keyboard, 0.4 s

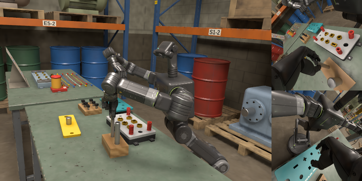R -92 383 1616, 0 100 0, 85 0 -53, 27, tips 15 17 124, 16 76 126, 6 43 74, -10 40 66, -21 39 60. L -92 426 1030, 0 100 0, 15 0 -99, 9, tips 15 -34 124, 23 -58 125, 5 -58 125, -10 -41 58, -21 -40 53. Base. Camera 589, 1 27 96, 100 -5 0

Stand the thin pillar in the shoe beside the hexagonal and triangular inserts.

R> x1 L> d1 r47 w5 x9 ring 0 -1 -1 little 0 -1 -1
